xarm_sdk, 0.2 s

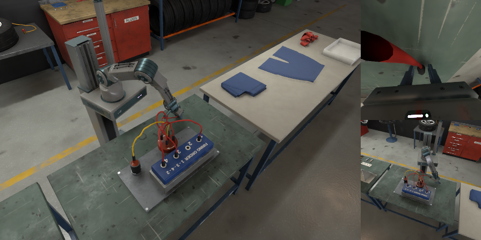R 437 238 23, 4 44 -90, -100 7 -1, 36. Base. Camera 1021 -712 1117, -36 60 -71, 84 54 4
arm.set_servo_cartesian([437.0, 238.5, 22.9, -179.5, 25.9, -93.6])
arm.set_gripper_position(278)
base.move(0.0, 0.0, 0.0)

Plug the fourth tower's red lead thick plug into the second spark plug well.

arm.set_servo_cartesian([437.0, 238.7, 22.8, -179.5, 25.9, -93.6])
arm.set_gripper_position(8)
